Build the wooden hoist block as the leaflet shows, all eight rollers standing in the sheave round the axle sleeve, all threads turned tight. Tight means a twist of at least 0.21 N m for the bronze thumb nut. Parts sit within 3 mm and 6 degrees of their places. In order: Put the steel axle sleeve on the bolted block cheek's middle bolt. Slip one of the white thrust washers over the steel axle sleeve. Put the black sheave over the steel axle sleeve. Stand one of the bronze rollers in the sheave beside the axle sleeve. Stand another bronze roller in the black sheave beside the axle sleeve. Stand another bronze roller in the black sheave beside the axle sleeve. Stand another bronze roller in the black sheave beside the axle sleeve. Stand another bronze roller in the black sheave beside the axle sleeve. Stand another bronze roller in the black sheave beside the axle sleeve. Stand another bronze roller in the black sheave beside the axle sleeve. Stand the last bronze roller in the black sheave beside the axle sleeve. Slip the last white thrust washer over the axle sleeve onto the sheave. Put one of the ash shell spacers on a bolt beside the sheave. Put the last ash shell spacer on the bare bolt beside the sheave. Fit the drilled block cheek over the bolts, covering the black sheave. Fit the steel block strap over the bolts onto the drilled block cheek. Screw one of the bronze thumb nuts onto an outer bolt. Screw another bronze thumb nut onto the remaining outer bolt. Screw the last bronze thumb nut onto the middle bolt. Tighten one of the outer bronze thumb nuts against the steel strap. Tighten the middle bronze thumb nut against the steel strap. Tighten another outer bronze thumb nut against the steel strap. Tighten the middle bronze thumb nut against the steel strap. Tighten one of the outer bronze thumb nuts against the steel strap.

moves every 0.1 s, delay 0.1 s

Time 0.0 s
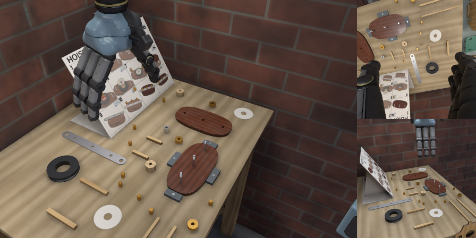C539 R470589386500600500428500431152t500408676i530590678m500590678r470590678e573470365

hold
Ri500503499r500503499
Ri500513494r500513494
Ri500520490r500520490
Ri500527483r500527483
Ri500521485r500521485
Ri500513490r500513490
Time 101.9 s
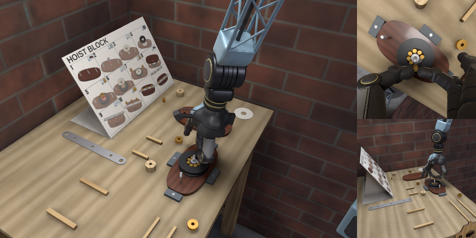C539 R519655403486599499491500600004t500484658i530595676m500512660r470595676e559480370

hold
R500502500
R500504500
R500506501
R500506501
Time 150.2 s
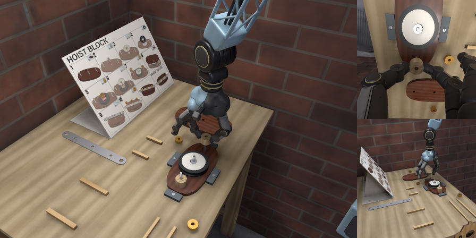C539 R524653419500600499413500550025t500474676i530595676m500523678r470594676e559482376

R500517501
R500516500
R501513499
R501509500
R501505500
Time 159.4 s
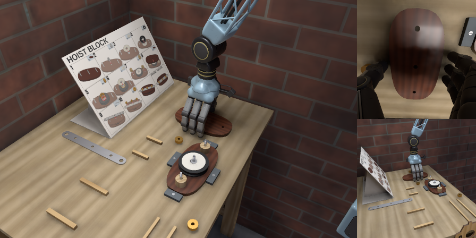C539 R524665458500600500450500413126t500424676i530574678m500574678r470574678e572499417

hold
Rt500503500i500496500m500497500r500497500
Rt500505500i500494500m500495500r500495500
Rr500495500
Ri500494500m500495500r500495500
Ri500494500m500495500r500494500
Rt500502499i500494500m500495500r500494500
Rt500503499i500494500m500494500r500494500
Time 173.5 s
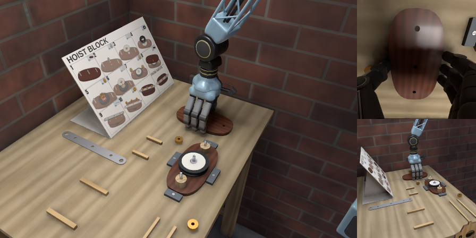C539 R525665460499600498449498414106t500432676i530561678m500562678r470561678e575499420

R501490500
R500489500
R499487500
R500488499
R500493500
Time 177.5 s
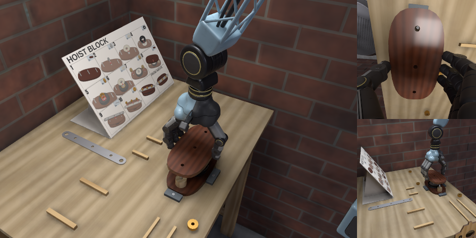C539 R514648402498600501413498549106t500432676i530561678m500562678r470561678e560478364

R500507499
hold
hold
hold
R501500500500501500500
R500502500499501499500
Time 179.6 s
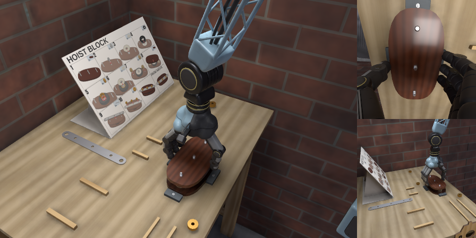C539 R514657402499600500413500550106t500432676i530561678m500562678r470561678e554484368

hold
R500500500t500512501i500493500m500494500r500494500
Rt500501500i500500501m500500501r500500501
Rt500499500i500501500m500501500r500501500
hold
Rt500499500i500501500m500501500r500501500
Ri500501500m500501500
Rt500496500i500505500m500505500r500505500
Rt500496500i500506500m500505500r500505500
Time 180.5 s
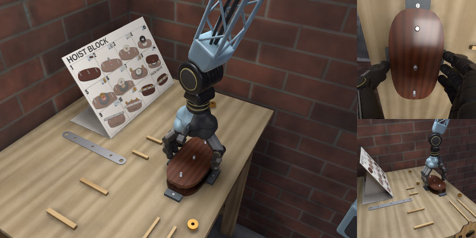C539 R514657402499600500413500550113t500429676i530564678m500565678r470565678e554484368

Rt500498500
Rt500501500
hold
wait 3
R500495500
R500488500
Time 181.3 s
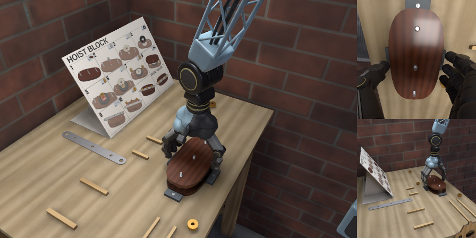C539 R514656402500600500413500550117t500428676i530569678m500569678r470568678e554484368

R500479500
R500474500e513486484
R501478500e510488486
R500486499e507492492
R500494500e503497497
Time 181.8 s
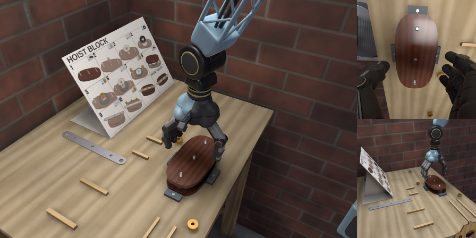C539 R514645402499600500413499550117t500428676i530569678m500569678r470568678e560477363

R500498501e501499499
hold
hold
Rr500501500
Rt500497501i500509499m500504500r500510499
Rt500492502i500525496m500511501r500525496
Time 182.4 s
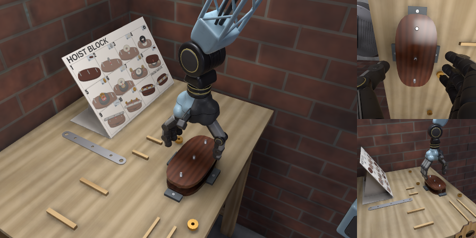C539 R514645402499600500413500550119t500428676i530571678m500570678r470571678e560477362

Rt500483501i500540489m500516501r500539489
Rt500484500i500538485m500516500r500537486
Rt500491500i500525486m500510499r500526486
Rt500497500i500512492
Rt500497499i500508494r500510492
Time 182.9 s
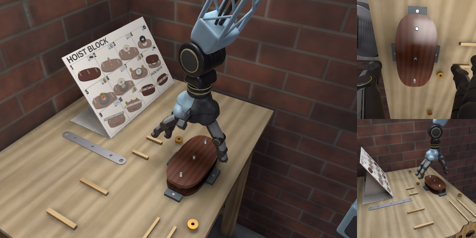C539 R514645402499600500413500550152t500411677i530619661m500590678r470619661e560477362

Ri500506496
Rt500500499i500504497m500499500
R500498500t500505500m500495500
R499496499t500508500m500492500
R498495499t500509500m500491500
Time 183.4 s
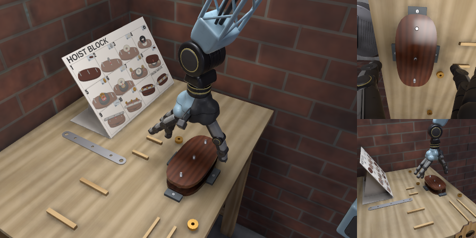C539 R514644402499600500413500550144t500415677i530625657m500583679r470624657e561477362

R498495499t500510499m500490499
R499496499t500509499m500490499
R498496499t500507499m500490499
R494497497499501500500t500506500m500490500
R489498495499502500500t500506500m500490500
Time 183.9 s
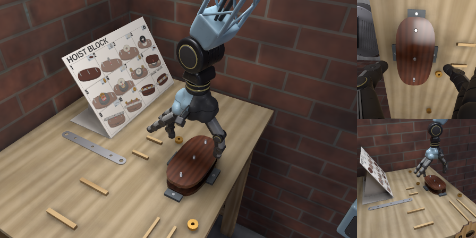C539 R512642401499600499414500550118t500426676i530625657m500568678r470624657e561476361

R488498493499503499500t500507500m500489500
R488498493498503499500t500508500m500489500
R487499494498502500500t500508500m500489500
R487499494498502500500t500509500m500489500
R486499492498503500500t500509500m500489496
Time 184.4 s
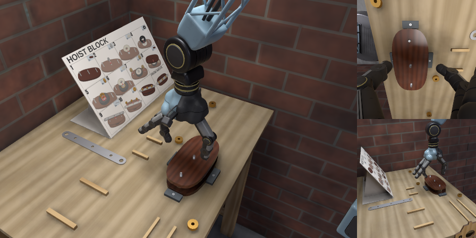C539 R505641398501600496416502554091t500437676i530625657m500551678r470624657e559478359

R486500492498503500500t500509500m500489490
R485502493498503500500t500509500m500489486
R484502493498503500500t500509500m500490487
R485502491498503500500t500509497m500491492
R485501491498503500500t500510492m500497497
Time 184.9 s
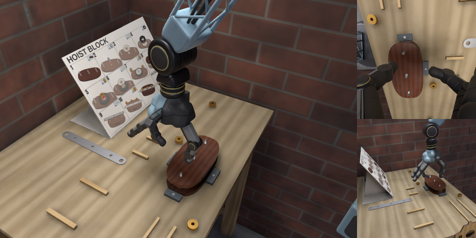C539 R497642393501600493420505559060t500449676i530625657m500533661r470624657e555481358

R485502492498503500500t500511487m500497499
R484503492498503500500t500510485m500497500
R485503492498503500500t500510489
R485502492498503500500t500508494m500498500
R486503492497503500500t500498504i500499501m500495498r500499501
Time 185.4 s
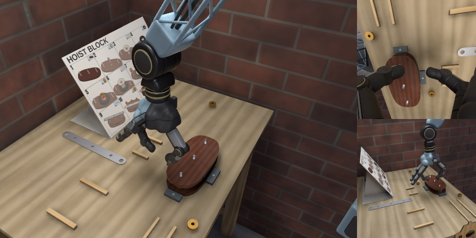C539 R488643388501599489423508564039t500467658i530625657m500529660r470624657e550485357

R485504493497503501500t500494504i500500499m500499500r500501500
R486504494498503501500t500498499
R487504494498502500500t500503497i500501499
R488505493498502500500t500504497i500503497
R487505494498503500500t500503499
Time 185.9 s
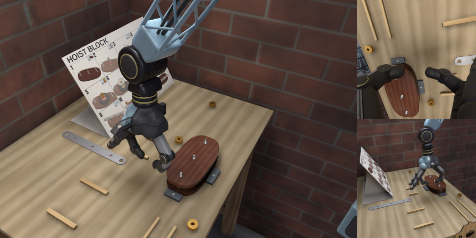C539 R481646384501599485426511567039t500466658i530621660m500527660r470623658e546489358

R488505493498503501500t500504500
R489505493499502501500i500503497
R493505496499501500500
R497505499i500503497
R499505500e497504498
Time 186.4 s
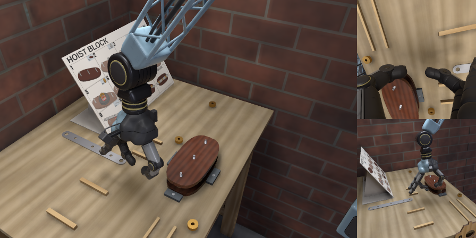C539 R476649381500598483429512569035t500469658i530619662m500527660r470623658e543493358

R499504500i500503497
R498504499i500503497
R498504499i500503497
R500503499i500507494
R500501499
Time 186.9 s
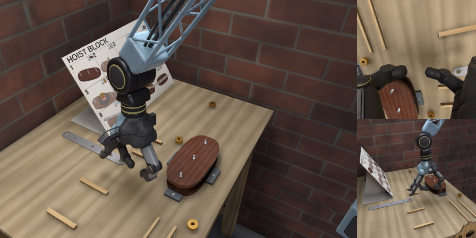C539 R475651381500598483429512569035t500469658i530618663m500527660r470623658e541494357

Ri500508493
Ri500503497
R500501501
R500506501
R501513501
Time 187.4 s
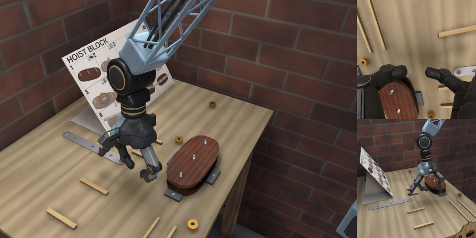C539 R475652381500598483429512569035t500469658i530625657m500527660r470623658e541495358

R501521500
R500525501
R500523501
R500517500
R501508499
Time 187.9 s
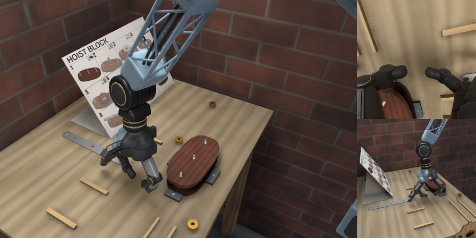C539 R475663381500598482429513569035t500469658i530625657m500528660r470623658e536502361

hold
hold
hold
R500500500
R500502500
R500503500
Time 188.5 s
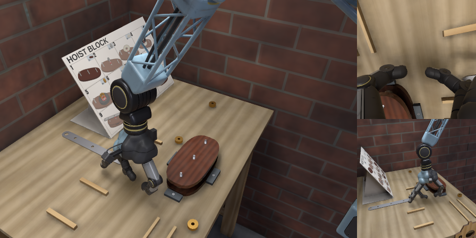C539 R475664381500598483429512569035t500469658i530625657m500528660r470623658e535502361

R500504501
R500504501
R500504500
R500504500
R501504500
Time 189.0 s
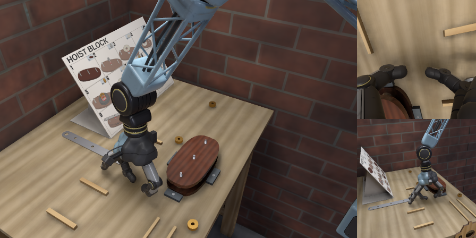C539 R475666381500599483429512569035t500469658i530625657m500528660r470624658e535504361

R501505500500501500500r500499501
R500499500r500499501
Rr500499501
hold
Rr500499501
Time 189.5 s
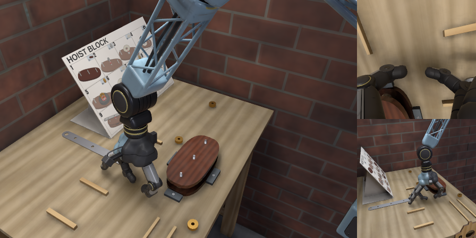C539 R475666381499599483429511570035t500469658i530625657m500528660r470624658e535504361

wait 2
Rr500499500
R501501500
R501502500r500501498
R501503499r500497502
R502503498r500497502
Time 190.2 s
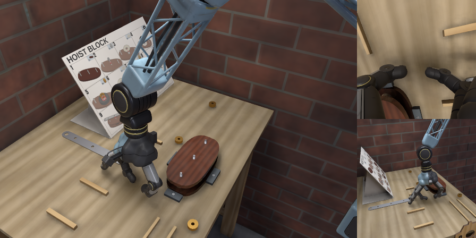C539 R475666381499599484429511569035t500469658i530625657m500528660r470623659e535504361

R504502497r500497502
R507502493r500504495
R509502488r500505494
R507502482r500505494
R503501477r500498500
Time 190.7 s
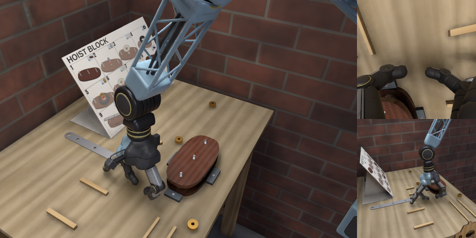C539 R478667378499599484429510570035t500469658i530625657m500528660r470624657e536502359

R499500476r500499499
R497499478r500500498
R497500483r500501497
R498501489r500508490
R499501494r500509488
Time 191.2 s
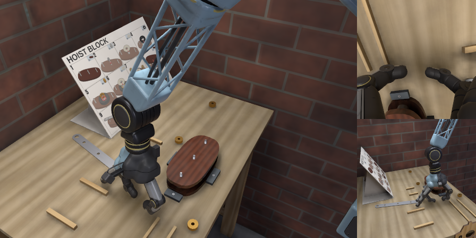C539 R477667367499599484429511570035t500469658i530625657m500528660r470623659e535501353

Rr500505493
Rr500505492
Rr500506491
Rr500507490
R499497502r500507490
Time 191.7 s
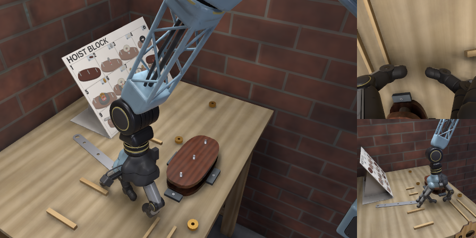C539 R477667366500599483429512570035t500469658i530625657m500528660r470628654e535501353

R496491505r500507489
R488487515r500500499
R478488528r500496504
R474493533500496500500r500495505
R479496527501490500500
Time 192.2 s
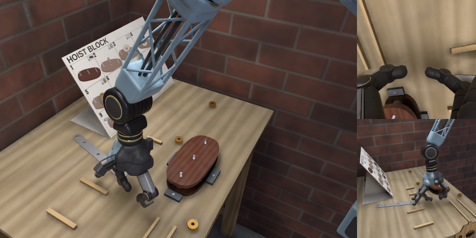C539 R470662375500599483429512569035t500469658i530625657m500528660r470625657e534503357

R485498519502486500500
R489498514502483501500r500503497
R490499512502481501500
R490499512502481501500
R491499511502481501500
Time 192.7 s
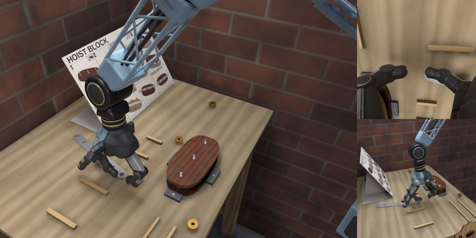C539 R462661384504599486411510545035t500469658i530625657m500528660r470622659e532508362

R491499512502482501500
R491499512502482501500e496507502
R491500511502481501500
R490500511503481501500
R490499512502482501500
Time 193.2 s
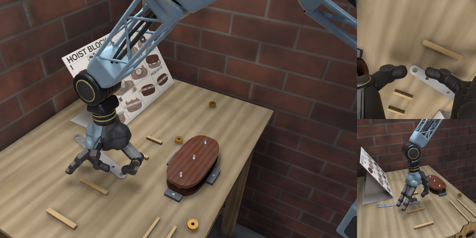C539 R457661391506599492401507510035t500469658i530625657m500528660r470622659e530512365

R491499512502482502500
R491500512502481502500
R491500512501481502500
R491500512501482502500
R492500513501482502500
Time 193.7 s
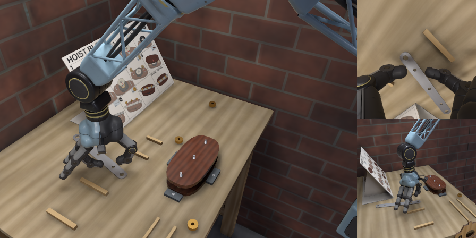C539 R452660397505600496403504475035t500469658i530625657m500528660r470622659e530515370

R491500511501481502500
R491500512501481502500
R491501512501482502500
R491501512501482502500
R491501512501481502500
